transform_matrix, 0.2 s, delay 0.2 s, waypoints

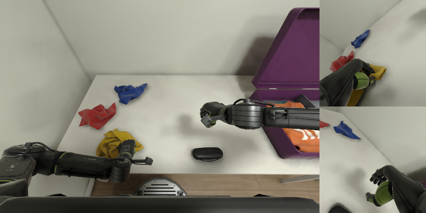R 383 -209 207, 2 -2 -100, 99 17 1, 34, tips 15 22 124, 21 71 125, 4 71 126, -12 71 122, -27 73 109. L 307 140 18, 10 1 -99, -99 -14 -10, 0, tips 16 -53 122, 21 -68 125, 5 -68 123, -13 -61 121, -27 -65 110. Base. Head 0 52. Camera 96 -1 675, 62 0 -79, 0 -100 0
right matrix: -0.170 0.985 0.016 0.383 0.985 0.170 -0.015 -0.209 -0.018 0.013 -1.000 0.207; gripper: 0.034; thumb: 0.015 0.022 0.124; index: 0.021 0.071 0.125; middle: 0.004 0.071 0.126; ring: -0.012 0.071 0.122; little: -0.027 0.073 0.109
left matrix: 0.137 -0.985 0.101 0.307 -0.991 -0.137 0.012 0.140 0.002 -0.101 -0.995 0.018; gripper: 0.000; thumb: 0.016 -0.053 0.122; index: 0.021 -0.068 0.125; middle: 0.005 -0.068 0.123; ring: -0.013 -0.061 0.121; little: -0.027 -0.065 0.110
base: 0.000 0.000 0.000
head: 0.001 0.906

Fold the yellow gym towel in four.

right matrix: -0.171 0.985 0.012 0.383 0.985 0.171 -0.012 -0.208 -0.014 0.010 -1.000 0.207; thumb: 0.015 0.023 0.125; ring: -0.012 0.072 0.122
left matrix: 0.136 -0.987 0.081 0.307 -0.991 -0.135 0.011 0.140 0.000 -0.081 -0.997 0.034; thumb: 0.020 -0.083 0.103; index: 0.020 -0.044 0.117; middle: 0.005 -0.060 0.121; ring: -0.013 -0.063 0.122; little: -0.027 -0.065 0.109
head: -0.001 0.907
